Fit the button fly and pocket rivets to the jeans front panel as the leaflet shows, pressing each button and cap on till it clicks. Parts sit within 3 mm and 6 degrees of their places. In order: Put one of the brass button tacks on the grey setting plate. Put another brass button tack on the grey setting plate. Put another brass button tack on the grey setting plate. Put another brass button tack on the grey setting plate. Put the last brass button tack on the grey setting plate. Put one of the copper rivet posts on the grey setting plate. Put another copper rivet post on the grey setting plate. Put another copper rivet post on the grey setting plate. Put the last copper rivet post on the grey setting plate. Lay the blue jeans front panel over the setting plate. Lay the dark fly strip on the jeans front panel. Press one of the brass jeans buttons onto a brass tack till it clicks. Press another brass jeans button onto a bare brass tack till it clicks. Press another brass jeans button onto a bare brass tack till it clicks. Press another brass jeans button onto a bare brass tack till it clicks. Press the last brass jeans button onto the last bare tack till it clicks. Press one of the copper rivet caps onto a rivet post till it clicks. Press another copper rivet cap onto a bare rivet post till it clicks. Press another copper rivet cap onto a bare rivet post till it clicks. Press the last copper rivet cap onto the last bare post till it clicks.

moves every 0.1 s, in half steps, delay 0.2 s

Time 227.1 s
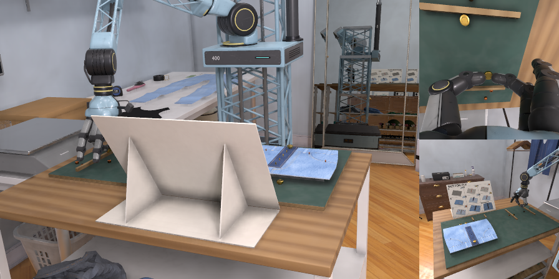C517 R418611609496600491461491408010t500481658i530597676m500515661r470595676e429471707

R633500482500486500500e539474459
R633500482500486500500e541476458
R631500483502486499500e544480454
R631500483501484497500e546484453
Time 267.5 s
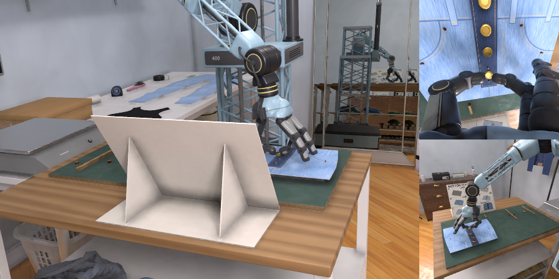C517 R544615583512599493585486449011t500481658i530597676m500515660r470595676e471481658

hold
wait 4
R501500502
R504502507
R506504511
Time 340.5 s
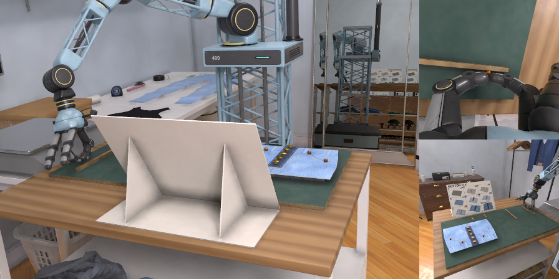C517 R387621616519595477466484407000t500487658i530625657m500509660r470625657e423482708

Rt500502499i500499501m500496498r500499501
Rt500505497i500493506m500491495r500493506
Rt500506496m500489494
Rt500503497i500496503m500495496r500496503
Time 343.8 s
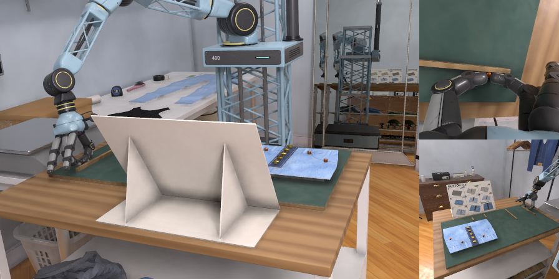C517 R387625616519595477466484407004t500485658i530615664m500512660r470616664e423485707

R499474503i500492505r500492505
R500480500i500492505r500492505
R500492500i500492505r500492505
hold
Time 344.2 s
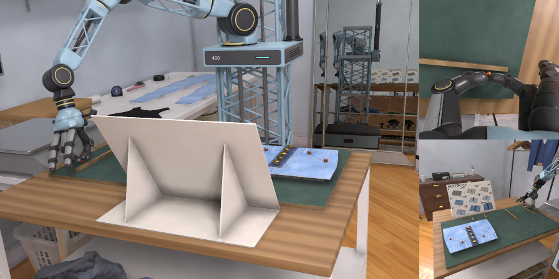C517 R387621616519595477466484407004t500484659i530606671m500512660r470606671e423481708

hold
R513478500
R534458496
R569450493501502502500
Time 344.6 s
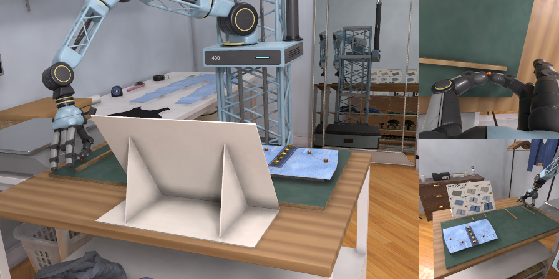C517 R387620616519595477466484407004t500484659i530599675m500512660r470600675e424480708

R599462491
R623478490500504500500
R632488489
R638496488502504499500e547448478
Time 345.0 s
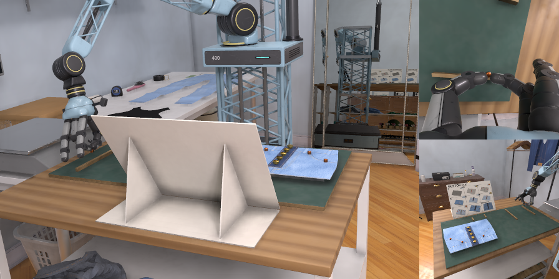C517 R402611614518596477465484408004t500484659i530599675m500512660r470599675e432466707

R640498487502504499500e550454471
R640500487501504497500
R638500488499504498500
R640500487500504500500
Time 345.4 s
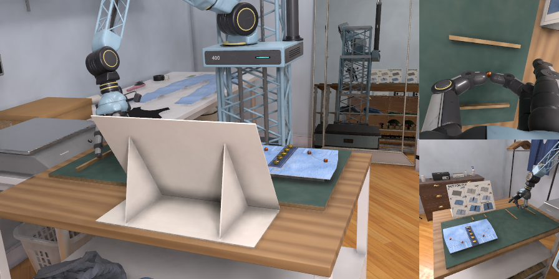C517 R431611612517596476462484409004t500484659i530599675m500512660r470599675e443456701

R640500487500504500500
R640500487
R638500488502504499500
R638500488502504499500
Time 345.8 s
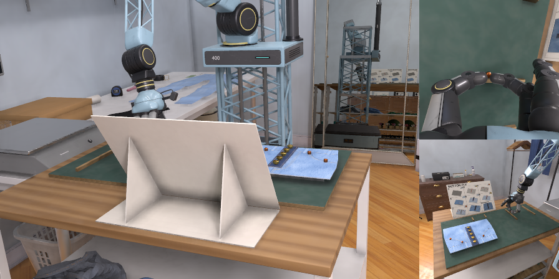C517 R460611610517595475459484410004t500484659i530599675m500512660r470599675e457448691

R638500488
R638504488500502500500
R634508489500504500500
R621514491500504500500
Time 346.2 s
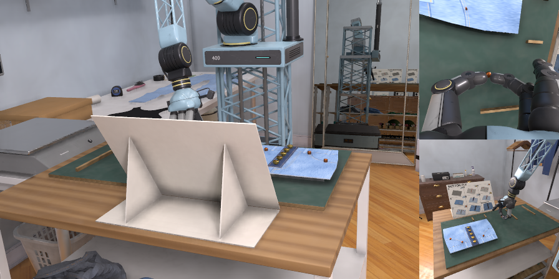C517 R489611608516596475457484411004t500484659i530599675m500512660r470599675e475444681

R596516493500504500500
R563518496
R537518497
R515514499
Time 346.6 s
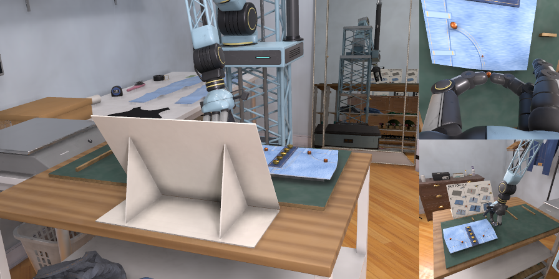C517 R512614606515596475454485412004t500484659i530599675m500512660r470599675e491444673

R504510500
hold
hold
hold
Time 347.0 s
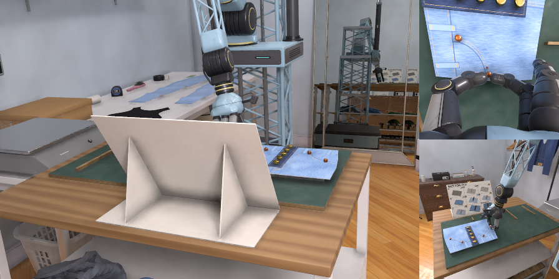C517 R515617606515596475454484412004t500484659i530599675m500512660r470599675e492445671

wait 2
R502500499
R507502496
R511502494
R512504496
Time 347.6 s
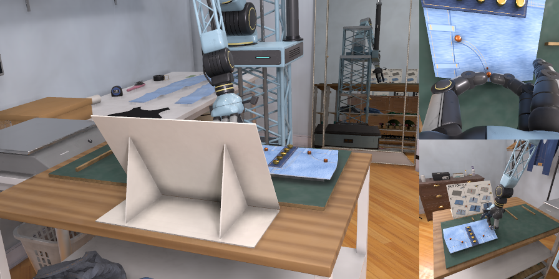C517 R515617605515596475454484412004t500484659i530599675m500512660r470599675e492445670

R508504498
R504504498
R502506499
R500506500
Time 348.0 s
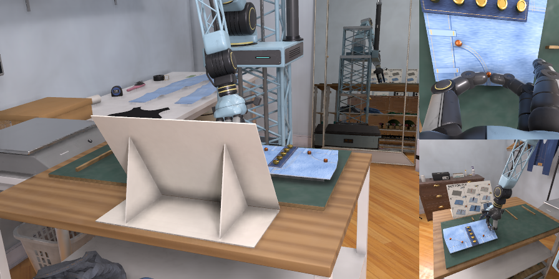C517 R517618605515596475454485412004t500484659i530599675m500512660r470599675e494446669

R500504500t500510493i500499500m500487493
R500504500
R500504500
R498504501i500498501
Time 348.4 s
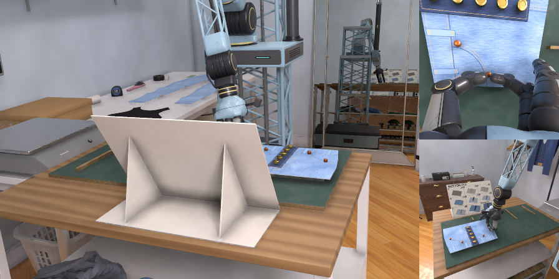C517 R517619605515596475454484412004t500485659i530598675m500512660r470599675e493447668

R498504501
R501506502
R500506500
R500506500
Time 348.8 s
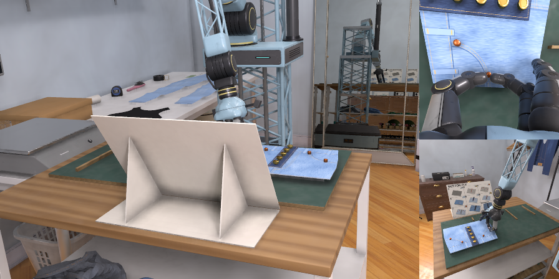C517 R517620605515596475454484412004t500485658i530596676m500512660r470599675e493448668

R500500500
hold
hold
hold
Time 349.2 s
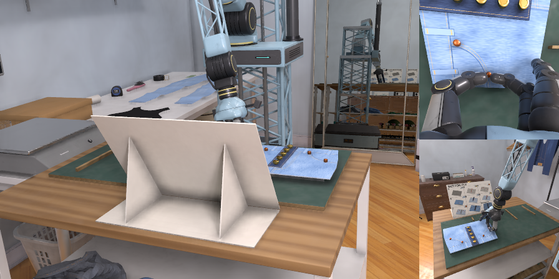C517 R517620605515596475454484412004t500485658i530596676m500512661r470599675e493448668

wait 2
Rt500505497m500492496
Rt500501500m500499500
Rt500499500m500501500
hold
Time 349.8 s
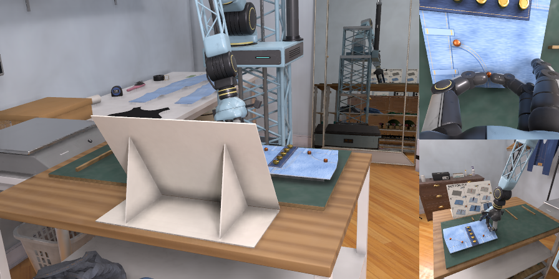C517 R517620605515596475454484412004t500485658i530596676m500512661r470599675e493448668

Rt500498500m500502500
Rt500498500m500502500
Rt500496500m500504500
hold
hold
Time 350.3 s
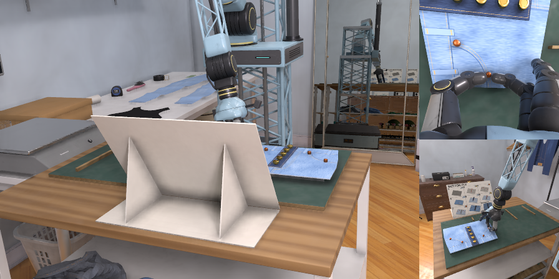C517 R517620605515596475454484412009t500482658i530596676m500515661r470599675e493448668

hold
R500498500
R500492500
R500486500i500504498m500501500r500503498
R500482500i500516491r500514491
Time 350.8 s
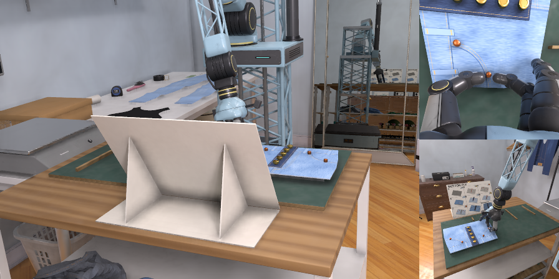C517 R517619604515596475454484412013t500480658i530596676m500517661r470599675e493447668

R498472501t500499500i500520488m500502499r500515490
R498458501t500495500i500519487m500505499r500516489
R499440503t500498500i500513490m500502500r500513490
R496418505t500495500i500509493m500504500r500509493
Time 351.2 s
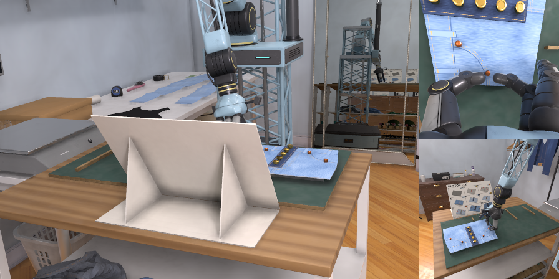C517 R517615605515596475454484412015t500480658i530613667m500518660r470612667e494443672

R489404510503496501500t500494500m500506500r500506495
R480396522506490503500t500490501i500503497m500509500
R463414537511480508500t500488502i500501499m500511500
R443450555515472512500t500488504m500511504
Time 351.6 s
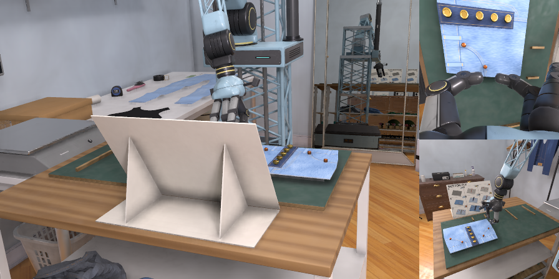C517 R515597606515596476456485412027t500474658i530624658m500524660r470624658e497430684

R428484569519464515500t500488509m500512509
R422500575520462517500t500488513m500508512
R429500571518464518500t500489513m500507511
R441498560516468517500t500489509m500511509
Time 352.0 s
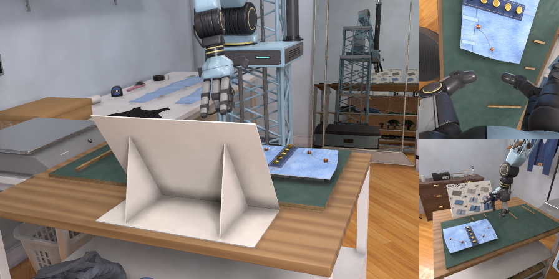C517 R504588618510599488477491403056t500459665i530625657m500539667r470624657e497424693

R456494546514476513500t500489504m500512505
R470490529509486509500t500489501m500512502
R483488516505492506500m500508500
hold
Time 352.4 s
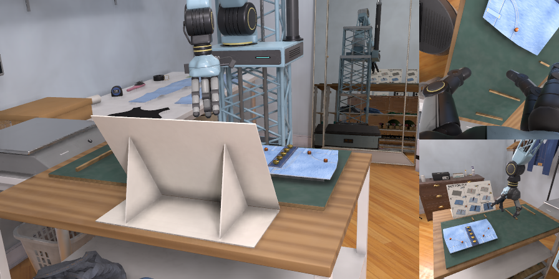C517 R492587630502600499497499400084t500444677i530625657m500552678r470624657e498422696

hold
hold
R498500501
hold
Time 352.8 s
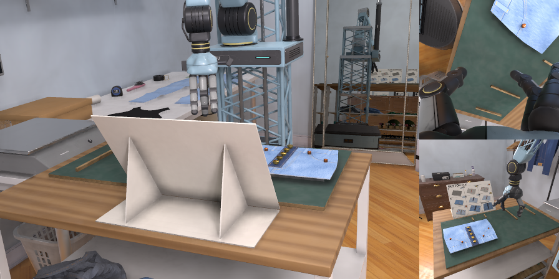C517 R491586631500600500499500400096t500439676i530625657m500558678r470624657e498421696

hold
hold
hold
hold
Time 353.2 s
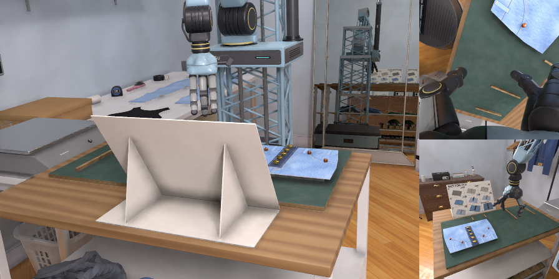C517 R491586631500600500499500400096t500439676i530625657m500558678r470624657e498421696

hold
hold
hold
hold
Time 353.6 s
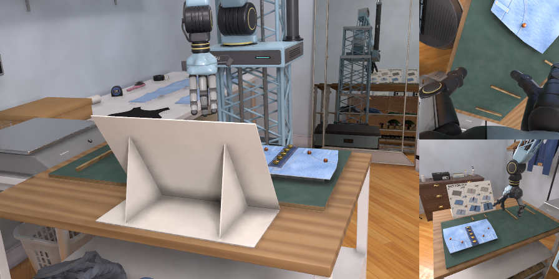C517 R491586631500600500499500400096t500439676i530625657m500558678r470624657e498421696

done
